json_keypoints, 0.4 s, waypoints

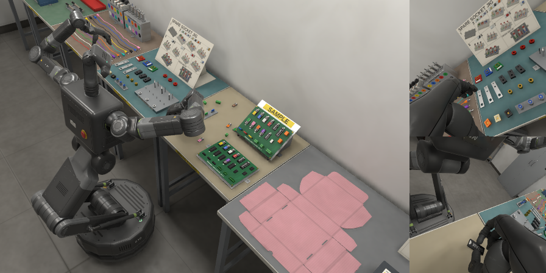R 372 -192 46, 0 0 -100, -43 90 0, 4, tips 18 33 107, 18 59 108, 7 45 63, -10 43 56, -22 42 51. L 360 432 237, 0 0 -100, -100 0 0, 96, tips 15 12 123, 21 -106 124, 4 -106 125, -13 -107 122, -28 -104 102. Base. Camera -560 -1250 1346, 53 47 -70, 70 -71 5
{"right": {"points": [371.2, -192.1, 166.3, 377.1, -203.2, 46.4, 366.4, -181.2, 46.3], "thumb": [18.1, 32.7, 106.6], "index": [18.4, 59.2, 108.3], "middle": [6.7, 45.2, 62.6], "ring": [-10.4, 42.9, 55.8], "little": [-22.1, 42.3, 50.7]}, "left": {"points": [360.4, 432.0, 356.8, 302.5, 431.6, 236.7, 418.5, 431.8, 236.8], "thumb": [15.1, 12.0, 123.1], "index": [21.1, -105.7, 124.2], "middle": [4.0, -106.2, 125.3], "ring": [-12.5, -106.9, 121.5], "little": [-28.1, -104.4, 102.2]}, "base": [0.0, 0.0, 0.000]}

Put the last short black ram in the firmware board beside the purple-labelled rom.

{"right": {"points": [372.7, -265.0, 166.1, 370.9, -275.0, 46.1, 375.2, -255.5, 46.1], "thumb": [18.6, 39.9, 102.5], "index": [20.3, 50.4, 103.3], "middle": [6.7, 45.2, 62.5], "ring": [-10.6, 43.2, 55.7], "little": [-21.7, 42.2, 50.6]}, "left": {"points": [359.8, 431.7, 357.1, 301.9, 431.6, 237.0, 417.9, 431.8, 237.1]}, "base": [0.1, 0.0, 0.000]}
